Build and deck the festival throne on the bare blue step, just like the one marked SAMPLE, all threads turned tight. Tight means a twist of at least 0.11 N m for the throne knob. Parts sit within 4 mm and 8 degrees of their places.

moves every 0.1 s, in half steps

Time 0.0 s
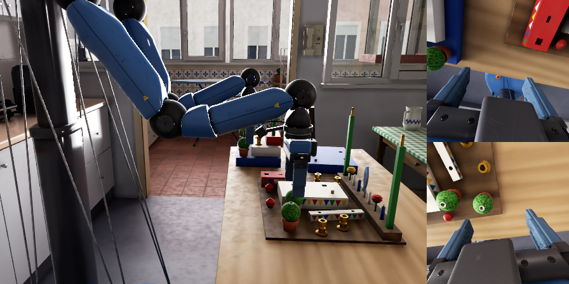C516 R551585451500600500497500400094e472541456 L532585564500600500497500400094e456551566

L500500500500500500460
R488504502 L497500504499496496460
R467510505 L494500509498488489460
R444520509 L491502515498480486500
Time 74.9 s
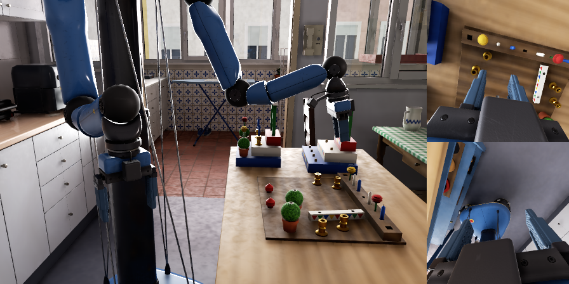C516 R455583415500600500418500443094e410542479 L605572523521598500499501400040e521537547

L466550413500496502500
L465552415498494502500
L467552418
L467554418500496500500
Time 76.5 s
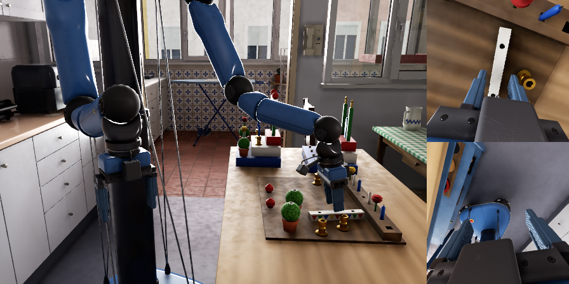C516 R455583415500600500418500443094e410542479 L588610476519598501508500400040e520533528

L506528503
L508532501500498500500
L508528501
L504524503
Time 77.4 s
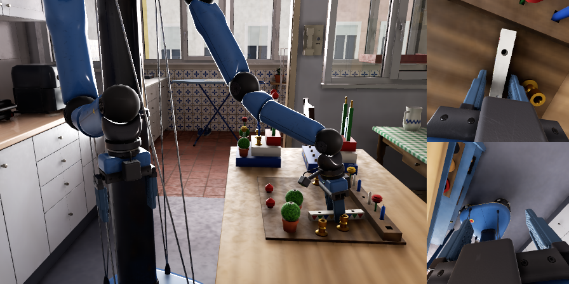C516 R455583415500600500418500443094e410542479 L589619476519598502509500400040e524530525

L500500500
hold
L500498500
hold
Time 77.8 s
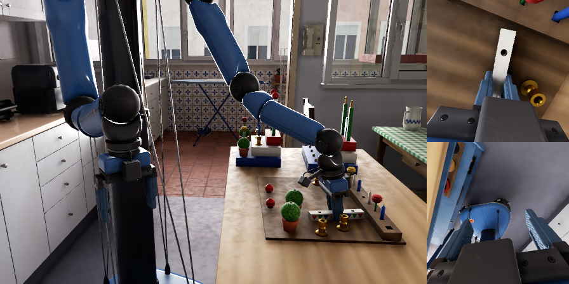C516 R455584415500600500418500443094e410542479 L589619476519598502509500400019e524530525

hold
hold
L500474502500496500500
L503446509500492500500
L508428528500484500500
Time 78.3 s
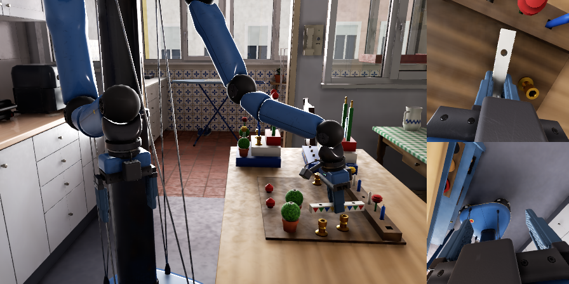C516 R455584415500600500418500443094e410542479 L590611478519598502514500401019e522531527

L513418547500476500500
L518422564500474500500
L523430573502474500500
L525436579502474500500
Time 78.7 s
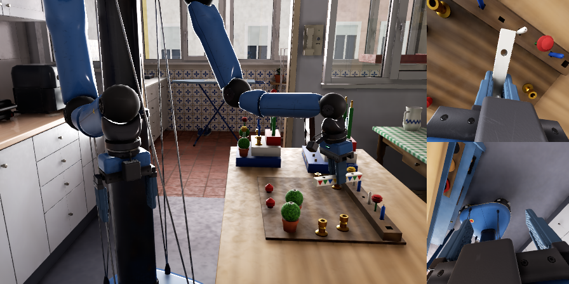C516 R455583415500600500418500443094e410542479 L594594492518598506533499405019e518535535

L527440583500474500500
L526446585500474500500
L526446585500474498500
L526448587500474498500
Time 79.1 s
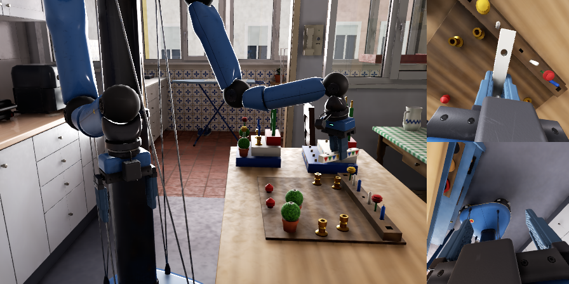C516 R455584415500600500418500443094e410542479 L600582511518598509551498414019e519537541

L526452589500472498500
L528454590500472498500
L528454588500474498500
L528456588501476496500
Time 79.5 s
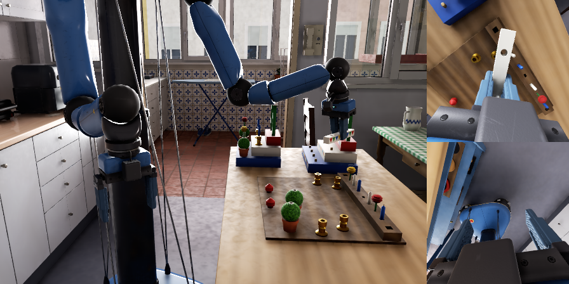C516 R455583415500600500418500443094e410542479 L605573528517598511565497424019e522537546

L528458590501474494500
L528458590499474494500
L530458590499474494500
L529458592501474494500
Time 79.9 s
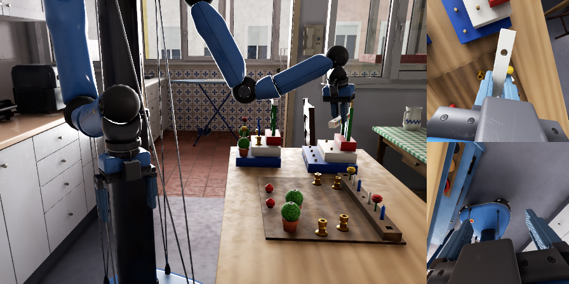C516 R455583415500600500418500443094e410542479 L612563551519597515580493441019e527535552

L529460592501474494500
L529462592499474494500
L527462592499474494500
L527464592501476496500
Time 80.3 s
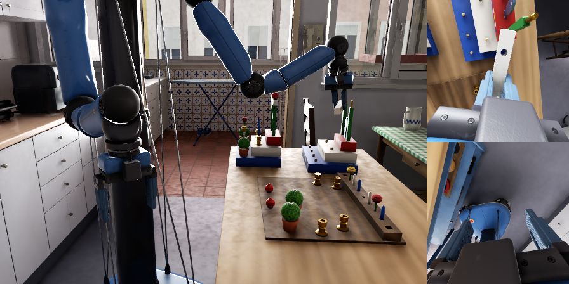C516 R455584415500600500418500443094e410542479 L618555569520596517589489456019e533532559

L527464594500476498500
L527466594499474504500
L526468591498474510500
L522474587498476514500
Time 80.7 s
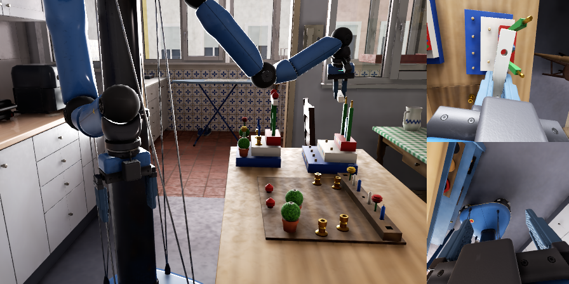C516 R455583415500600500418500443094e410542479 L625547592511597520597494477019e544523567

L520480578498478514500
L513496555498484510500
L505508529499492506500
L500508510
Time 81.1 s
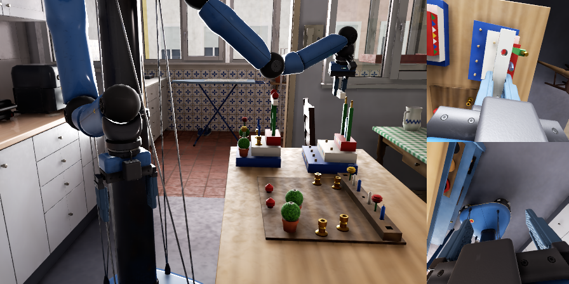C516 R455583415500600500418500443094e410542479 L627547603502598519599500487019e552515574

L500502500
hold
hold
L514500498498500500500
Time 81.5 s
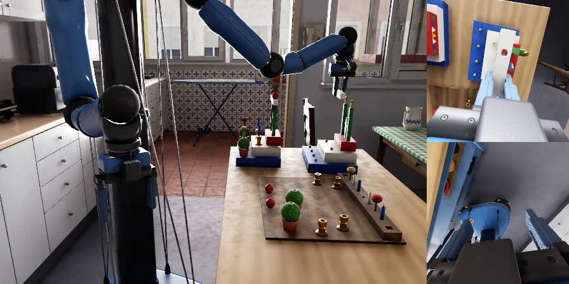C516 R455584415500600500418500443094e410542479 L627547603502598519599500487019e552515574

L529502499496500501500
L535500498496500501500
L533500497496500499500
L531500497496500499500
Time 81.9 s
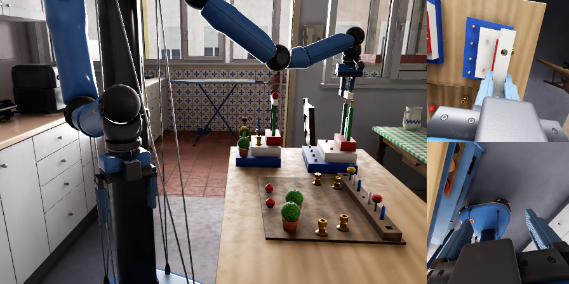C516 R455583415500600500418500443094e410542479 L635548602502599516599501487019e557508575

L529502497
L519502497
L506504499
L500508500
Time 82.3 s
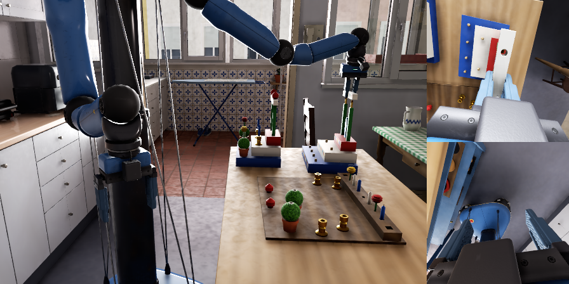C516 R455584415500600500418500443094e410542479 L638549602502599515599500487019e561504575

L498508502
L498506500
L498502498
L498502498504500499500
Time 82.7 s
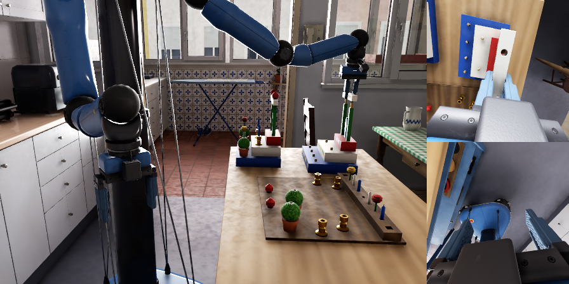C516 R455583415500600500418500443094e410542479 L638550602502599516599500487019e560504575

L500504498508500499500
L500502500
hold
hold
hold
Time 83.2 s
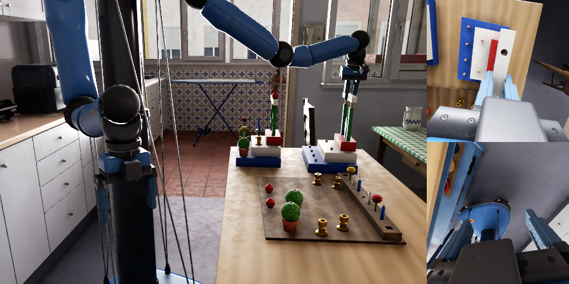C516 R455584415500600500418500443094e410542479 L638551602502598519599501487019e560505574

L500510500
L500520500500502500500
L500524500
L500524500
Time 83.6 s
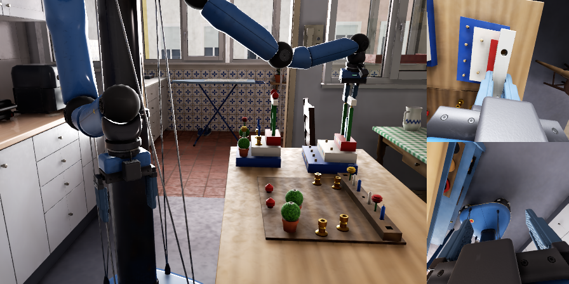C516 R455583415500600500418500443094e410542479 L638553602502598519599501486019e559506574

L498518500
L498510500
L500504500
hold
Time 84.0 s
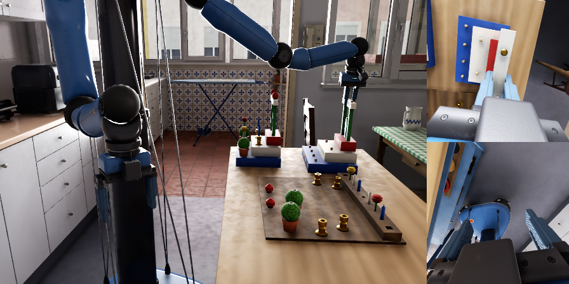C516 R455583415500600500418500443094e410542479 L638557602502598519599500486019e559506574

hold
hold
L500502502500500500515
hold
hold
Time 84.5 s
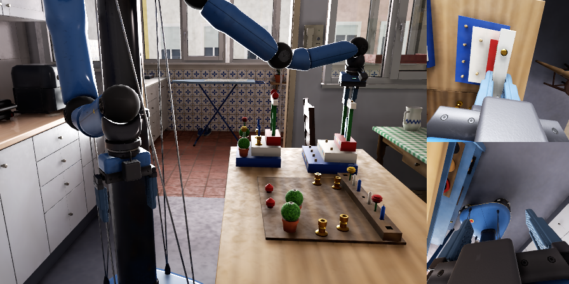C516 R455584415500600500418500443094e410542479 L638557602502598519599500486019e559506574

hold
hold
L500500500
hold
hold
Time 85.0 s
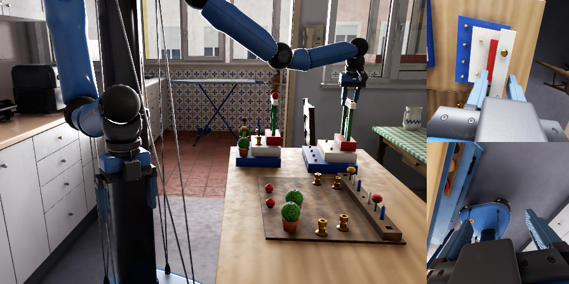C516 R455583415500600500418500443094e410542479 L638557602502598519599500486034e559506574

L499472494
L498446489500500500512
L493444483501500496500
L482458475501498494500
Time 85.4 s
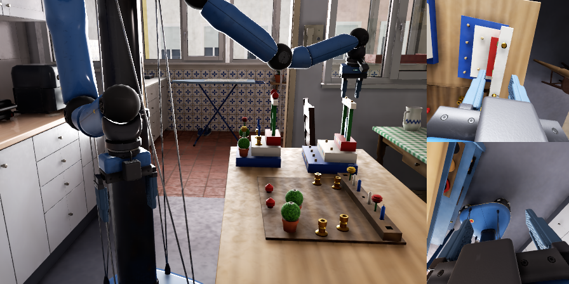C516 R455583415500600500418500443094e410542479 L637547599504598519599498486046e559507573

L462480461500498490500
L444500446499498484500
L431516436499498482500
L426526433499498484500
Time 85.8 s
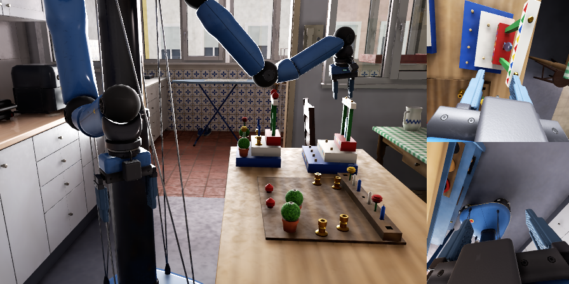C516 R455583415500600500418500443094e410542479 L626547588514597519598488488046e545522567

L424536433496498487500
L424540435493498491500
L423542437493500495500
L423544437492500499500
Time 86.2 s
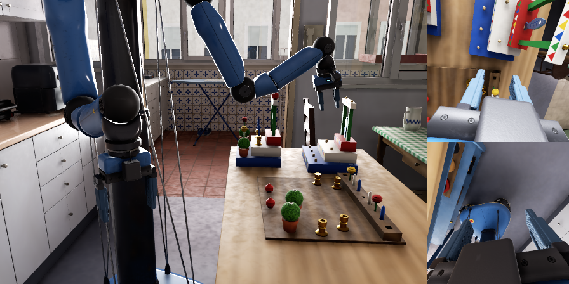C516 R455583415500600500418500443094e410542479 L607557572522596515597479489046e526536561

L425546437492498501500
L425546437492498501500
L425546437491500503500
L423548437491500505500
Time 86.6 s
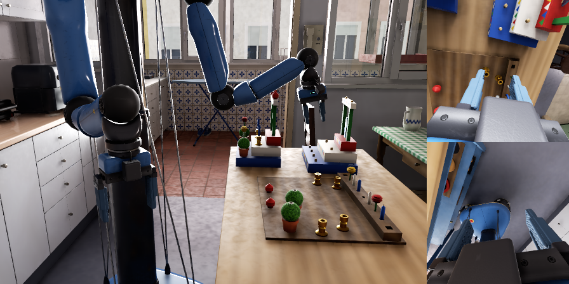C516 R455583415500600500418500443094e410542479 L593566559522597510597479491046e508542557

L423550437493498507500
L425550439492498509500
L427552439492500511500
L427552441492500511500
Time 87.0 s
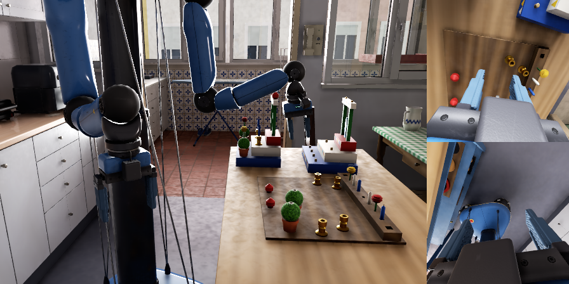C516 R455583415500600500418500443094e410542479 L574578544515599504599486493046e492544557

L427554441492498511500
L427556441494498509500
L426558443496498512500
L430562446496498513500
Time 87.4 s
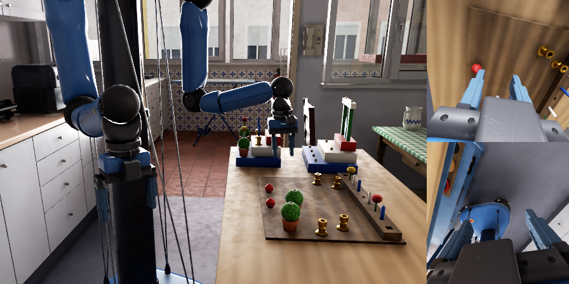C516 R455583415500600500418500443094e410542479 L557591531506600501600494495046e482545560

L437566451498498512500
L444570456498498510500
L462564471
L484552487499500504500
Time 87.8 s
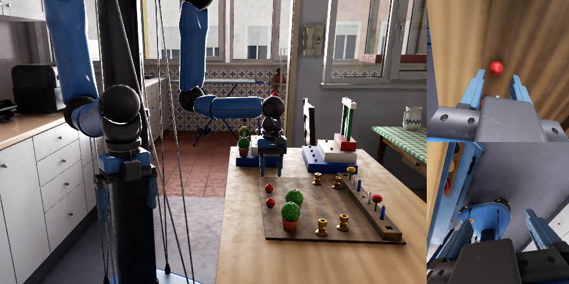C516 R455583415500600500418500443094e410542479 L547606523500600501600500496046e478544563

L496528497
L500508500
hold
hold
L500516500
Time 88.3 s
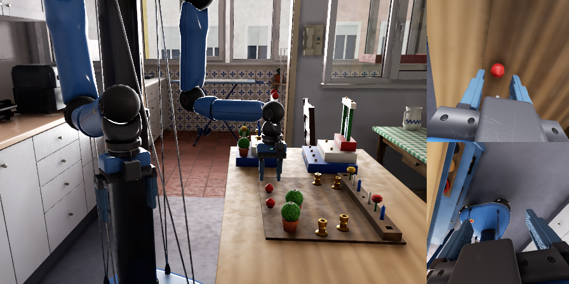C516 R455583415500600500418500443094e410542479 L547608523500600500600500496046e479544563

L500532500
L500538500
L500536502
L500528502
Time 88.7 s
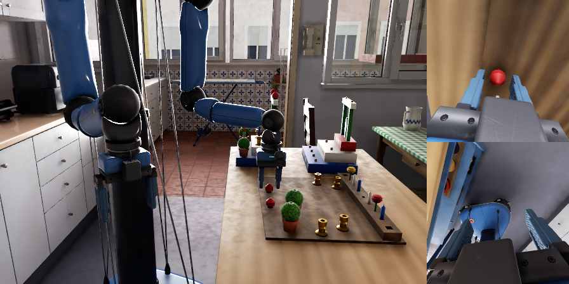C516 R455583415500600500418500443094e410542479 L547616523499600500600501496046e479544563

L500518500
L500508500
hold
hold
L498500500500500500460
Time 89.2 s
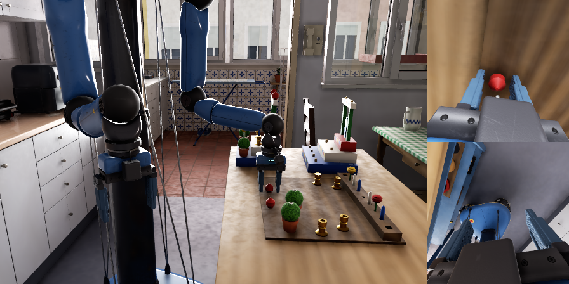C516 R455583415500600500418500443094e410542479 L547619523500600500600500496046e480544562

L498500500500500500460
L500498500500500500460
hold
L500500500
